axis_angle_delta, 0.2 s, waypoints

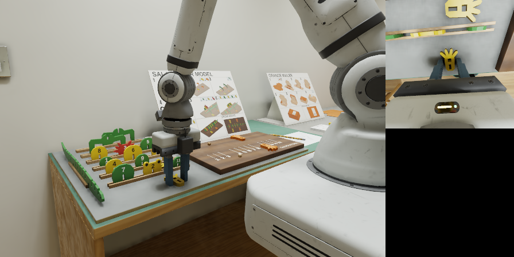R 379 186 22, 0 0 -100, -2 -100 0, 33. Base. Camera -97 521 293, 76 -61 -24, -62 -78 2

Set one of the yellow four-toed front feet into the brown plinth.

position: 0.0 0.0 0.1; rotation: 0.45 -0.60 -0.66 0.8; gripper: 3.4
base: 0.0 0.0 0.0
